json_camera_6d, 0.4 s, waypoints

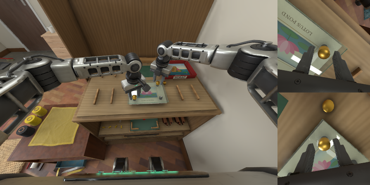R 124 -73 594, 0 63 78, 84 42 -35, 40. L -23 18 519, 0 64 77, -88 36 -30, 40. Base. Camera 1273, 0 -63 -78
{"right": {"position": [0.124, -0.073, 0.594], "rotation": [0.544, -0.652, 0.528, 0.839, 0.419, -0.347], "gripper": 0.040}, "left": {"position": [-0.023, 0.018, 0.519], "rotation": [0.474, 0.680, -0.560, -0.881, 0.364, -0.303], "gripper": 0.040}, "base": [0.000, 0.000, 0.000]}

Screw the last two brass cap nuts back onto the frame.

{"right": {"position": [0.134, -0.095, 0.578], "rotation": [0.217, -0.756, 0.618, 0.976, 0.168, -0.138], "gripper": 0.040}, "left": {"position": [-0.035, -0.016, 0.514], "rotation": [0.624, 0.607, -0.492, -0.781, 0.483, -0.395], "gripper": 0.040}, "base": [0.000, 0.000, 0.000]}
